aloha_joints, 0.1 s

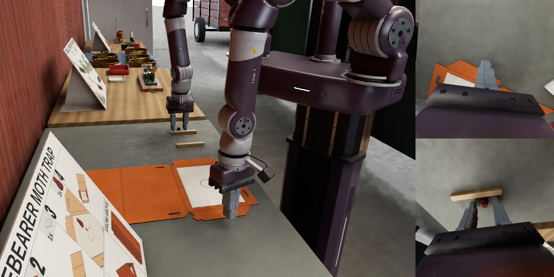R joints 77 44 47 100 21 -21 18, 100 -475 22, -9 -18 -98, 91 -42 -1, 36. L joints -22 49 34 93 -1 4 -75, 373 64 35, 0 0 -100, 99 -12 0, 0. Torso joints 874. Base. Camera 890 527 498, -63 -67 -38, -74 67 4
[-0.378, 0.853, 0.599, 1.618, -0.015, 0.067, -1.302, 0.00, 1.335, 0.768, 0.819, 1.741, 0.371, -0.362, 0.314, 0.38, 0.874, 0.000, 0.000, 0.000]

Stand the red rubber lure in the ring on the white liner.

[-0.376, 0.853, 0.599, 1.618, -0.015, 0.067, -1.303, 0.00, 1.333, 0.783, 0.826, 1.725, 0.362, -0.371, 0.325, 0.38, 0.874, 0.000, 0.000, 0.000]
